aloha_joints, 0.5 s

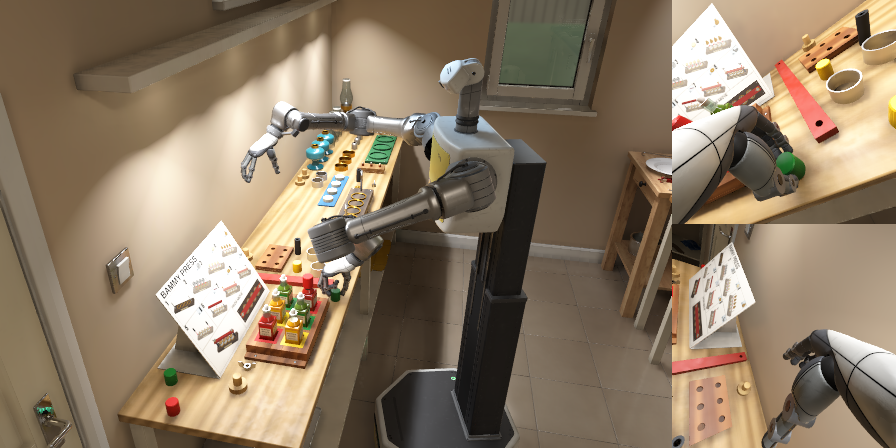R joints 48 68 -35 108 73 -68 16, 682 -335 1163, 0 0 -100, 88 48 0, 104, tips 9 -10 133, 25 112 135, 6 113 135, -11 113 131. L joints 72 25 -101 115 -154 82 -67, 437 -5 873, 0 1 -100, -99 13 0, 28, tips 14 -26 134, 25 -70 135, 6 -70 135, -11 -43 71. Torso joints 852. Base. Camera 507 1441 1915, -4 -88 -48, -100 5 0
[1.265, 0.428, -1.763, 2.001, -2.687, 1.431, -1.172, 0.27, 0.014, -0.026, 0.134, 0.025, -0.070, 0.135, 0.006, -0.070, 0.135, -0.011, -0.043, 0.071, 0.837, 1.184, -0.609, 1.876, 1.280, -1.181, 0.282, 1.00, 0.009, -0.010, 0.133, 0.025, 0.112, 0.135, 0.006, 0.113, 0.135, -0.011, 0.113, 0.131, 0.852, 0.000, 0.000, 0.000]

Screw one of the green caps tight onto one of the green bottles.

[1.267, 0.429, -1.761, 2.003, -2.685, 1.433, -1.172, 0.08, 0.019, -0.063, 0.120, 0.023, -0.052, 0.129, 0.005, -0.053, 0.127, -0.011, -0.043, 0.068, 0.837, 1.184, -0.609, 1.876, 1.280, -1.181, 0.282, 1.00, 0.009, -0.010, 0.133, 0.025, 0.112, 0.135, 0.007, 0.113, 0.135, -0.011, 0.113, 0.131, 0.852, 0.000, 0.000, 0.000]
